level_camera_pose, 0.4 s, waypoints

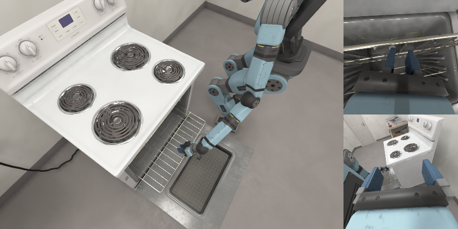R 366 391 1225, -72 13 -68, -68 4 73, 94. L 97 1167 379, -70 68 21, -52 -29 -80, 26. Camera 1354, 3 87 48, 100 -3 0
R591598556428513432432504573094 L524792345430568521448471420026

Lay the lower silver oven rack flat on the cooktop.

L518784353433573513449468420026
